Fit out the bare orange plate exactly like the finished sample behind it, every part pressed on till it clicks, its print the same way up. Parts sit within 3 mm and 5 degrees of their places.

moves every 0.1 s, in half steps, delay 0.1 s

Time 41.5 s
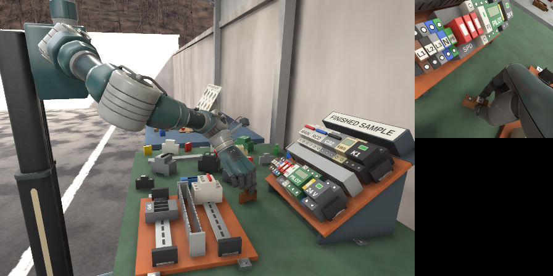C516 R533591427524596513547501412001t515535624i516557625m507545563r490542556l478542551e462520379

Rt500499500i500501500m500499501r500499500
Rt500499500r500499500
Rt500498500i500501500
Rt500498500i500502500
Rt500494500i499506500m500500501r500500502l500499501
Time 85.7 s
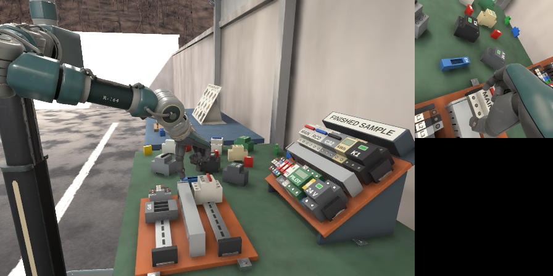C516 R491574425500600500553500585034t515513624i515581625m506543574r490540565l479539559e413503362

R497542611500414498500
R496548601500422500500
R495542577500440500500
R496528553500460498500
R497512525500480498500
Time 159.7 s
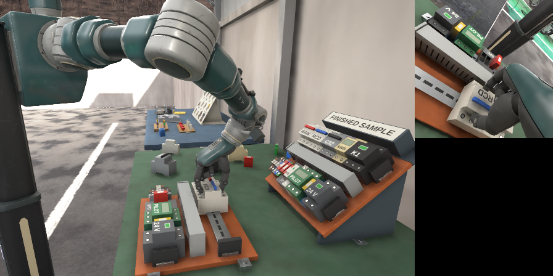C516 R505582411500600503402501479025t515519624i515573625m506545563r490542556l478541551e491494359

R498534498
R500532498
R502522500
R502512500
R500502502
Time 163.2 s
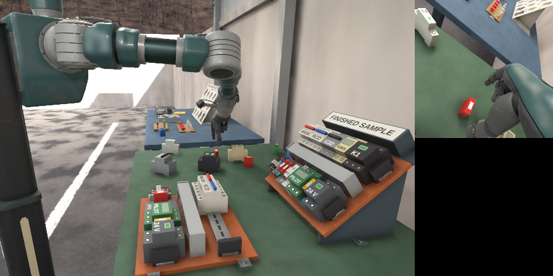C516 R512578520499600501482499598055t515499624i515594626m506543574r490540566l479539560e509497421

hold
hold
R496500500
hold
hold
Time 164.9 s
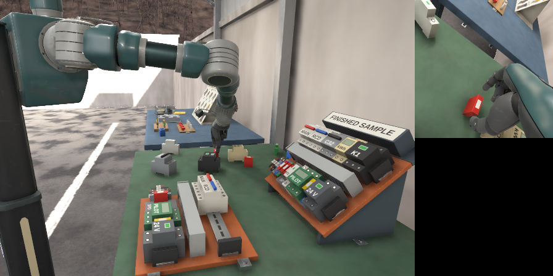C516 R512588521500600500483500598031t515515624i515580626m506543574r490540566l479539560e509502425

Rt500509500i500493500
Rt500502500i500493500
Rt501501499i501494498
R498500500t501507498i502487497m500500498r500500498l500501498
Rt501516496i502484495m500500497r500500497l501500497
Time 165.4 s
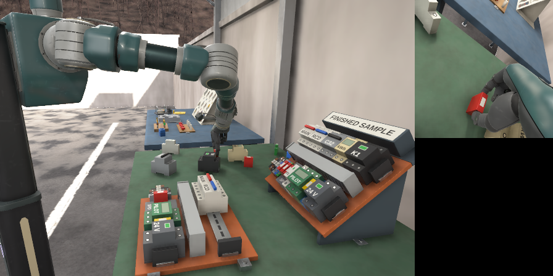C516 R511591521501600501483499599020t515522625i515570626m507543574r490540566l479539560e508504425

R496486500t501519496i502484496m500500497r500500497l501501497
R496462500i502484496m500500497r500500497l501501497e504476496
R496436496500498500500t502518496m500500497r500500497e506464483
R493418489500494500500m500500497r500500497l500500498e507460473
R483422462500486500500i502483495m500500497r500500497l500500498e506464451
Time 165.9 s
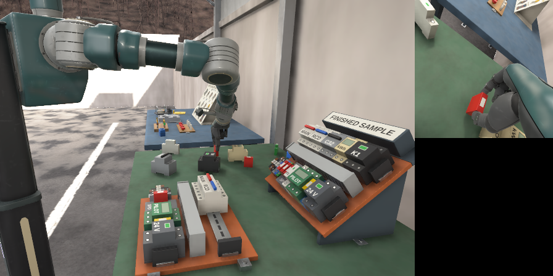C516 R511584521501600501482499598018t515523624i515568625m507543569r490540562l479540555e509499424

R472436429500472500500e505478423
R462462398500460500500m500500497r500501497l500501498e499496403
R456482380500454502500e494506398
R455492374500452502500
R453500373498450500500m500501498r500501499l500501499
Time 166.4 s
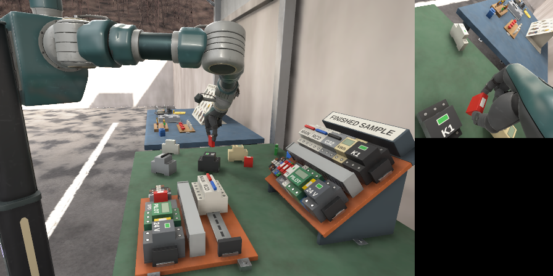C516 R505570501501600502457499590018t515523624i515568625m507543565r490541558l479541552e509494403

R453494375498448500500e475504406
R453496373498448502500e472500417
R453498373498450502500t501517496m500501499r499501499e468494417
R453500373498450500500e462498416
R453496373498450500500e458496420
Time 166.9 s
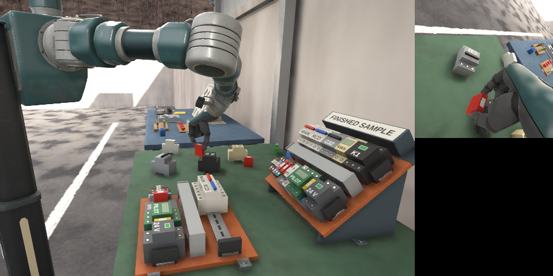C516 R493570464501600502419500559019t515523624i515568625m507545563r490542556l478542551e501494374

R453496373498450502500
R453498373498450502500
R455498372498448500500
R455496370498448500500
R455496372498450500500
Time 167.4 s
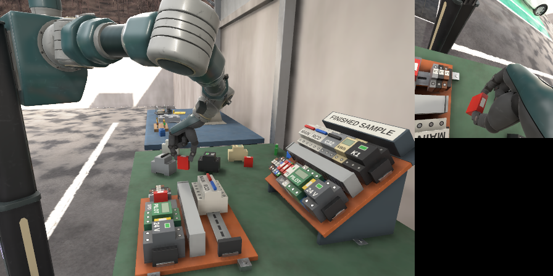C516 R483569434501600502403501522019t515523624i515568625m507545562r490542556l478542551e490493358

R456498378498452500500e430492434
R459498390496456500500e429494440
R468504413496466500500
R480512446498480500500
R491514475498490500500
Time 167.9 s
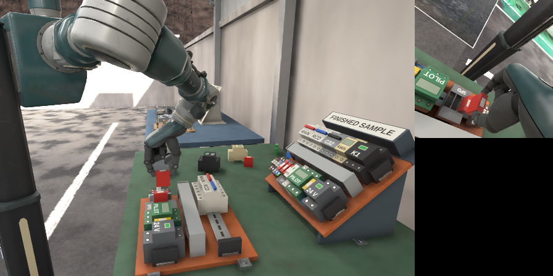C516 R473569405502600502401502483019t515523624i515568625m507545562r490542556l478542551e472491342

R497508492
hold
hold
hold
hold
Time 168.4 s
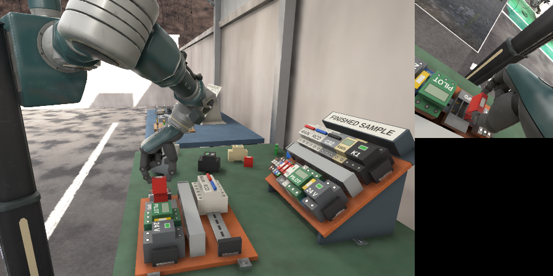C516 R472571401501600501402502479019t515523624i515568625m507545562r490542556l478542551e470490341

hold
R500498502
hold
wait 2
R498512502500498500500t500517496
R500526502
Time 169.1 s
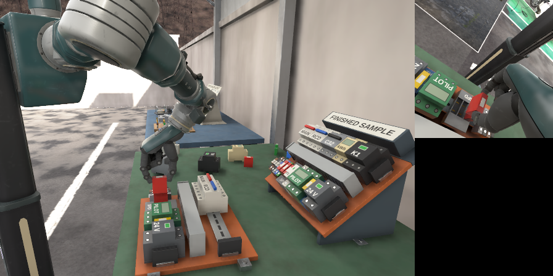C516 R472571401502600501402502479019t515523624i515568625m507545562r490542556l478542551e471490341

R500532502
R500532500
R500530500500498500500
R500528500
R498524500
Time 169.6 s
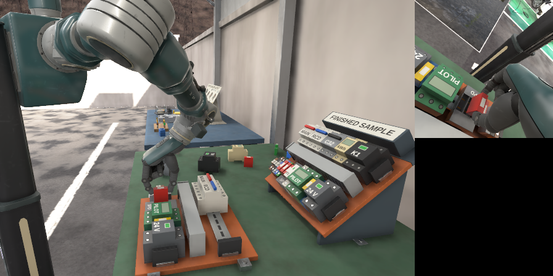C516 R473579402501600501403501477019t514523624i515568625m507545562r490542556l478542551e475490344

R498518500
R498510502
hold
hold
hold
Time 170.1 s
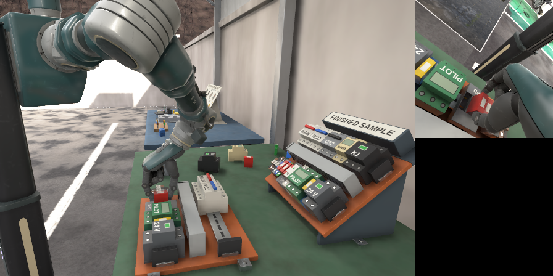C516 R472582402501600501403501477019t514523624i515568625m507545562r490542556l478542551e477491346

R500504500t502522494i504479494m500500501
R500506500t504537486i507465485m500500502r500500501l500499501
R500512500t506547476i509455475m500500501
R500516500500502498500t506547476r500501500
R500522500t506547476i510453473m500500499l501501499
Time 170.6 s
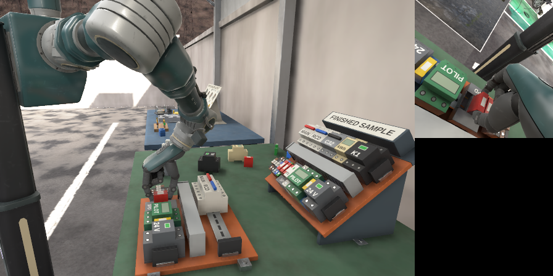C516 R473583402501600501403502477017t514526623i515569625m507545564r490542557l478541552e477491346

R498526498500502500500t506544478i510450472
R496532496i510449473r500500499
R494530497
R494528497
R494520497
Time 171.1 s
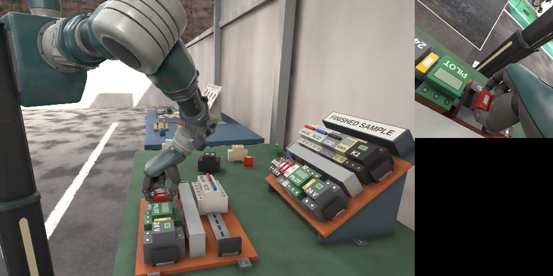C516 R473586402502600501402502478016t514528623i515571624m507545563r490543556l478542551e479491347

R494508497
R494498499
R492498499
hold
hold
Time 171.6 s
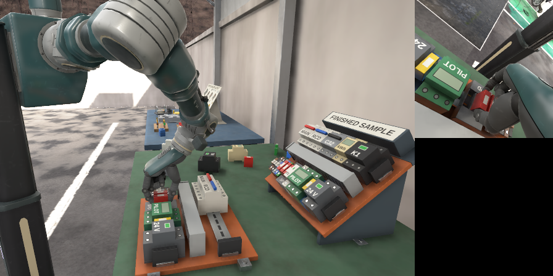C516 R473585402502600501402502479016t514527623i515571624m507545563r490543556l478542551e478491347

R496500500t503524492i504472492
R498500500t500501500i500499500
R498498502t500499500i500501500
R500498502t500500499i500502499
Rt500500499i500502500
R498494502t500499500i500502500
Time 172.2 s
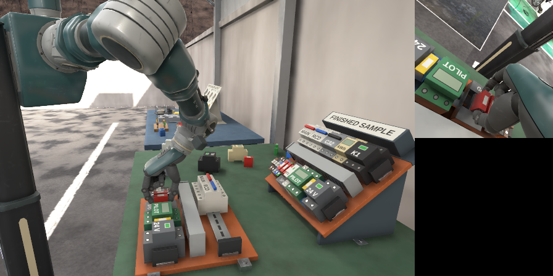C516 R473585402501600501402502478020t514524623i514573624m507545563r490543556l478542551e478491347

R498476502t501488501i501509501m500499504r500498503l500498503
R497458506t501483501i501515501m500499506r500497504l500499503
R495456527500502500500t501481501i501518501m500500506r500498506l501498506
R492466553500504500500t500487500i500513500m500500506l500499504
R490482588500508500500i500505500m499499505l500500503
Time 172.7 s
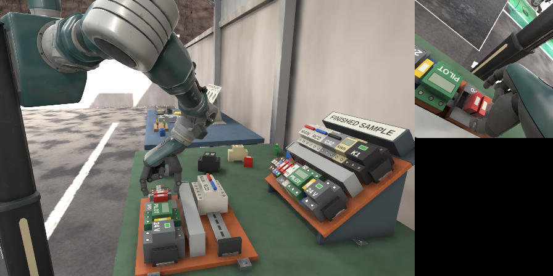C516 R473578404502600501402502479043t515508624i515589626m507544568r490540560l478540555e477490345

R487494616500510500500t500497500i500499500r500500502l500500502
R485498633500512502500i500497500m500500502r500500502e588522594
R484498635500512502500r500500502e585514609
R484500635500512500500r500500502l501500501
R486500635502512500500
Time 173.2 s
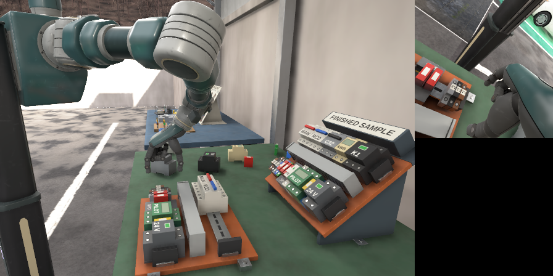C516 R470576433501600501401501488052t515501624i515592625m506544574r490540564l478540558e496495366

R484500635502512500500
R484500635502512500500l500499501
R484500635502512500500e529510624
R484500635502512500500e518508623
R484500635502512500500e508510620
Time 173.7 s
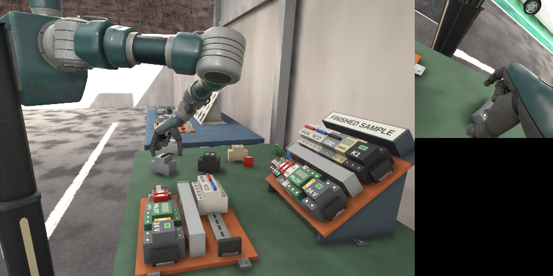C516 R466575468500600501400500498052t515501624i515592625m506544574r490540566l479539560e509498399

R484502635502512500500e498514619
R484504635502512500500e489518614
R486506635502512500500e481518611
R486506635502514500500e471518614
R485508633502512498500e463518611
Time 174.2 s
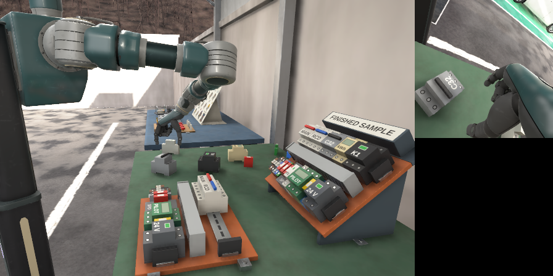C516 R462576504500600501400500509052t515501624i515592625m506544574r490540566l478539560e507502431

R485508629502512500500e456520604
R486506620502512500500e449522601
R489504594e455516576
R491504563502506498500
R498502530
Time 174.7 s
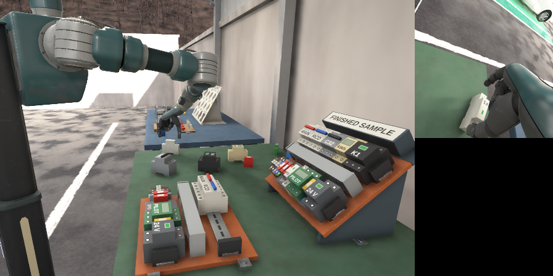C516 R458577536499600500402499518052t515501624i515592625m506544574r490540566l478539560e496506457

hold
R500500500
hold
R498504500t500503500i500497500
R498520500t500509500i500492500
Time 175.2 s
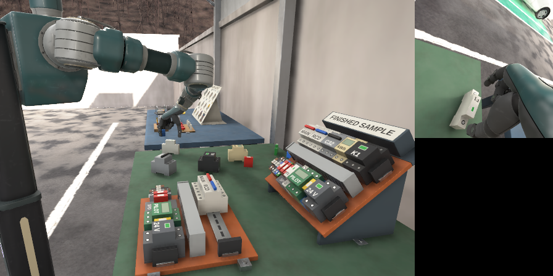C516 R458578540500600501402500520052t515501624i515592625m506544574r490540566l479539560e494507460

R498536498t500512500i500488500
R498538498t500512500i500488500
R498526498t500511500i500488500
R498514498t500509500i500495500
Rt500507500i500495500
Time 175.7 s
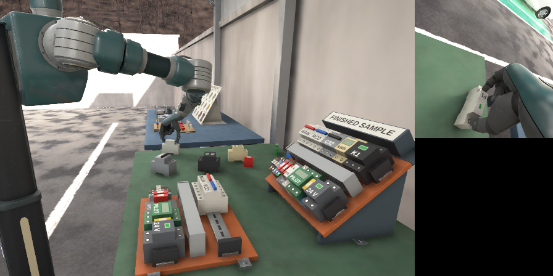C516 R458585540500600501402500520029t515516624i515576625m506544574r490540566l479539560e492511461

R496500500t501500500l500500499
Rt501506499i501488498m500500498r500500498l501501498
Rt501513497i502482496m500500497r500500497l501500497
R498496498t501515497m500500497r500500497l501501497
R499476492t501518496i502482496m500500497r500500497e508484499
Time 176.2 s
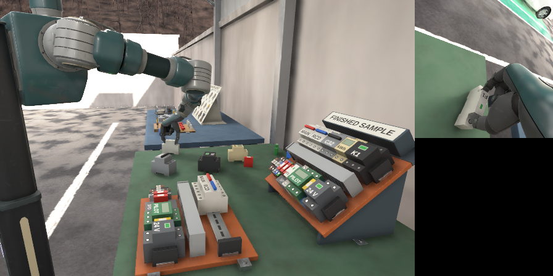C516 R458585540500600501402500520025t515518624i515572625m507544572r490540564l479539557e492512461

R500454480500498500500m500500497r500500497l501500498e520468484
R502444449500496500500m500500497r500500497l500500498e537460455
R506444413500494500500m500500497r500500497l500500498e550460428
R509442388500492500500
R510442378500490500500t501517497m500500497r500501497l500501498
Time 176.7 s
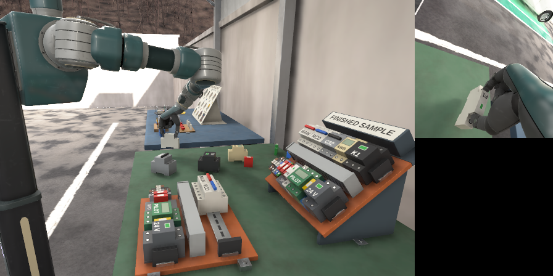C516 R460574527500600502401500516025t515518624i515573625m507544567r490540559l479540554e500504452

R509450372498488500500
R509458370498488500500e529472390
R510472366498488500500m500501498r500501499l500501498e521476385
R510484364498488500500e512480380
R510494362498488500500
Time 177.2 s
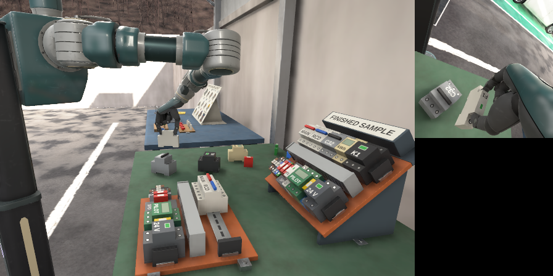C516 R463563492501600502400501506025t515518624i515572625m507544564r490541557l478541551e509495422

R510496362498490500500r499501499
R510498362498490500500
R510498362498488500500
R510498362498488500500
R510498362498488500500
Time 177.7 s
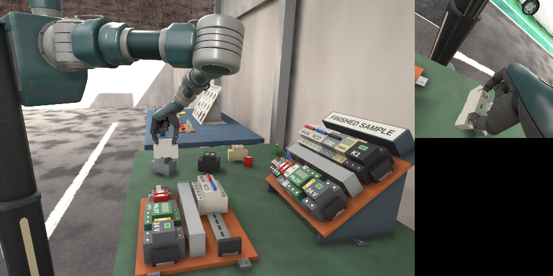C516 R467562457501600502400501496026t515518624i515572625m507545563r490542556l478542551e506494387

R512496362498488500500
R512496362498488500500
R512498362498488500500
R510498362498488500500
R510498366498488500500
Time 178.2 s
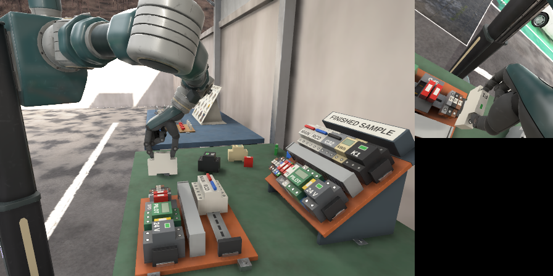C516 R470562420500600502401501486026t515518624i515572625m507545563r490542556l478542551e486493353

R510500376498488498500
R509518402496492498500e420502449
R504538435496494500500
R504550469
R503550490
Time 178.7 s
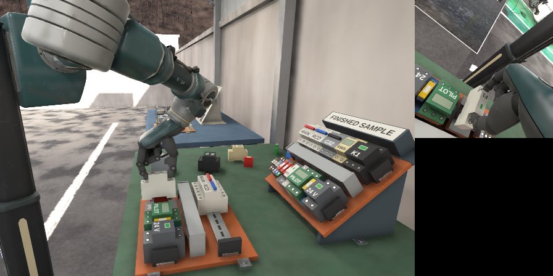C516 R472567395501600501402501479026t515518624i515572625m507545563r490542556l478542551e463491337

R500532500
Rt500518497r500501500
hold
hold
R500496500
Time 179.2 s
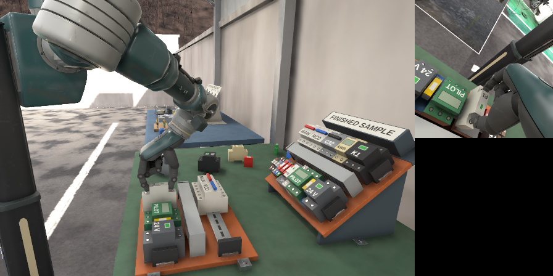C516 R473573395501600501402501479026t514518624i515572625m507545563r490543556l478542551e465490338

R502492498
R502490496
R502490496
R502490496502500500500
R502490496
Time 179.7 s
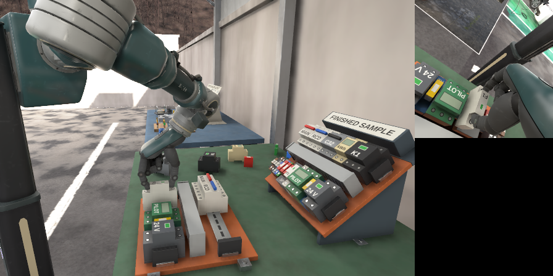C516 R474571394501600501402501479026t514518624i515572625m507545563r490543556l478542551e464490337

R500490496e487506491
R500494496
R502508498
R500522500
R500526502
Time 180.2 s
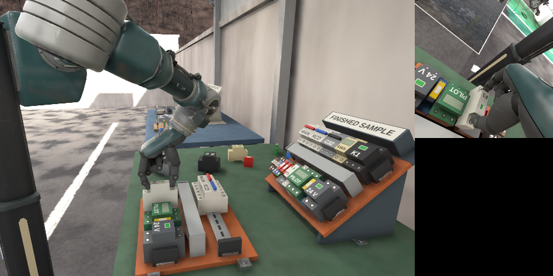C516 R474571392501600502402501479026t514518624i515572625m507545563r490543556l478542551e462491336

R498524502
R498518500
R498512500
R498506502
hold
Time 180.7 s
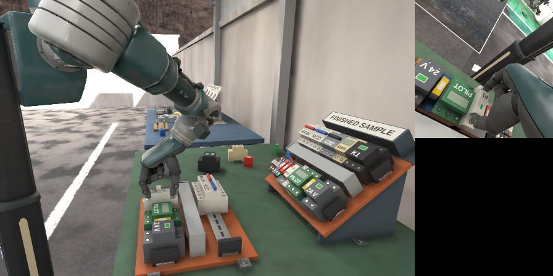C516 R474576392501600502402501479026t514518624i515572625m507545563r490543556l478542551e465491338

hold
hold
R498516502
R500534502
R500540502
R500536500
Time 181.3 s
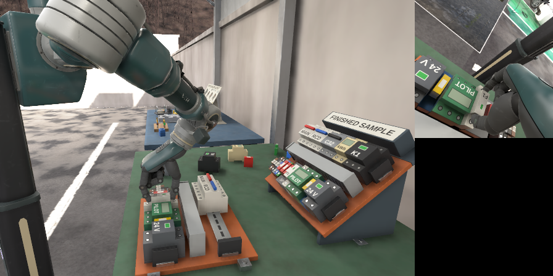C516 R474580393501600502402501479026t514518624i515572625m507545563r490543556l478542551e467491339

R500532500
R500536500t502517497
R502536500
hold
R506526499e509508505
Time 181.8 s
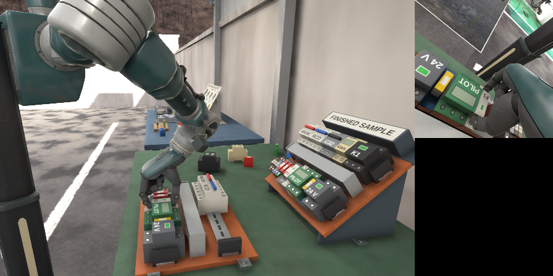C516 R474583393501600501402501478027t514516624i515570624m507545563r490543556l478542551e470490341

R504516500e502508502
R502506502e498504500
R500496502e498502498
hold
R498498502
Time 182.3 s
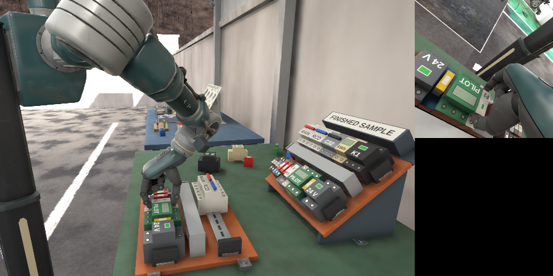C516 R474583392500600502402501479026t514518624i514572625m507545563r490543556l478542551e468492340

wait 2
R498498502t501513498i502486497
R498496502t501504499i501495499
Rt500499500i500501500
R498492502t500499500i500501500
R499476506t500498500i500502500
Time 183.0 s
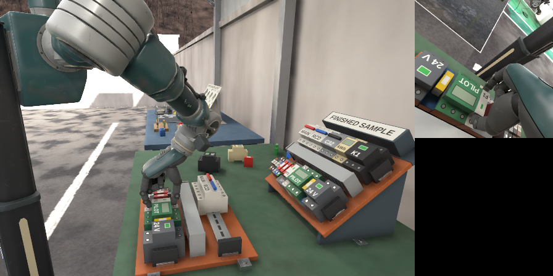C516 R474582393501600502402501479028t514516624i515574625m507545563r490543556l478542551e468491340

R496464515500502500500t500498500i500502500
R493468539500508500500t500495500i500506500m500500502r500499501l500499501
R490478566500514500500t500491500i500511500m500499506r500500503
R485490596500520500500t500486500i500515500r500499504l500499504
R482498617500524500500t501490500m500500506r500498507
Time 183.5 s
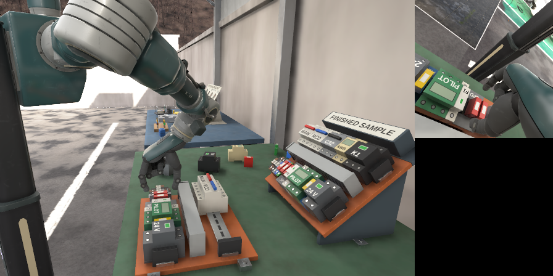C516 R473575402501600502401501486040t514509624i515584625m507544567r490542558l478541552e470492341

R481502627500526500500m500500505l501499506
R481502627500526500500m500500505r500499504
R479502627500526500500r500500502l501499504
R478500625502526500500r500500502
R478502625502526500500e566500599
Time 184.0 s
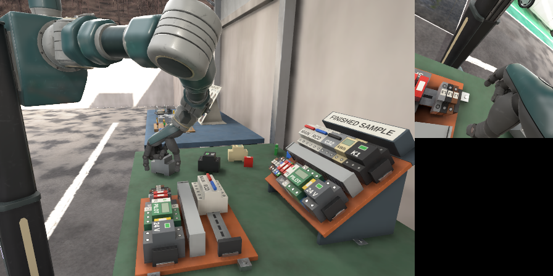C516 R468576435501600500400501508052t515501624i515592625m507544574r490540565l479539559e492494361

R478502625502526500500
R481502627502526500500
R478502625502528500500
R478502619502526500500
R481500611502524500500e521502594
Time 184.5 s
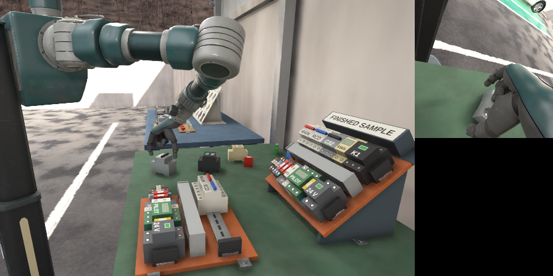C516 R462576468500600500405500532052t515501624i515592625m507544574r490540566l479539559e506495389

R486502586502518500500e513496577
R489500558502512498500e506500550
R493500527502506498500e502504518
R497500508e500502504
hold
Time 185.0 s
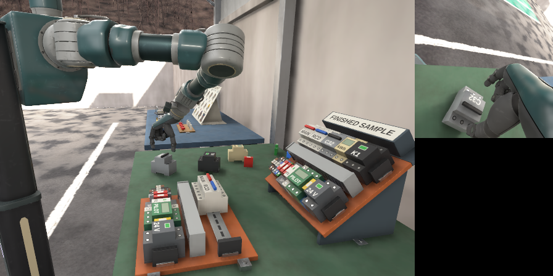C516 R460576484501600501409500543052t515501624i515592625m507544574r490540566l479539559e510495407

hold
R496526500t500503500i500497500
R496548502t500509500i500492500
R496550500t500513500i500488500
R498536500t500512500i500488500
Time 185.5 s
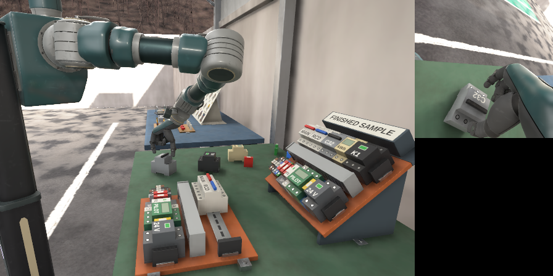C516 R460582484501600501409500543043t515507624i515586625m507544574r490540566l479539559e510498408

R496520498t500511500i500488500
Rt500510500i500495500
Ri500495500
Rt500500499i501496500
Rt501505499i502488498m500500497r500500498l500501498
R498496498t501512498i502482496r500500497l501500497
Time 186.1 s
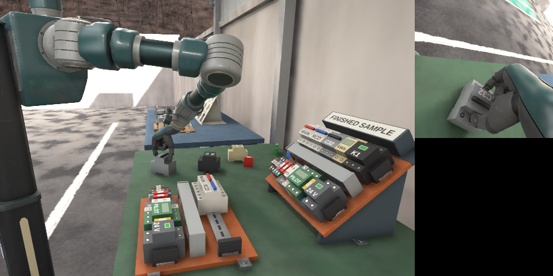C516 R460586484501600501409500542026t515518624i515575626m507544574r490540566l479539559e509501409

R501476494500498500500t501515497m500500497r500500497l501500497
R506456483500496500500t502519496i502483496m500500497r500500497l501500497e501474472
R521446455500490500500m500500497r500500497e497468440
R537448423500484500500t501518497m500500497r500500497l500500498e488476411
R551450399498480500500m500500497r500500497l500500498e479478390
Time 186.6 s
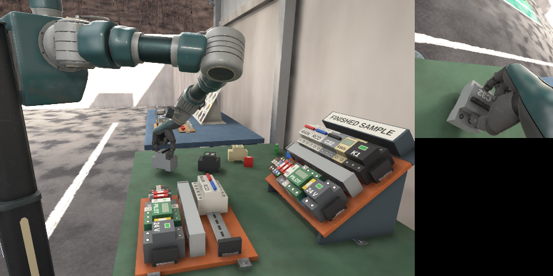C516 R462579480501600501408500539025t515518624i515572625m507544569r490540561l479539555e509496403

R555452389498478500500e469482387
R557450387500476500500m500500497r500501497l500501498e459488388
R557450387500474500500e451492393
R559454386498474500500t502518497m500500497e448496403
R559458386498476500500m500501498r500501499l500501499e446498414
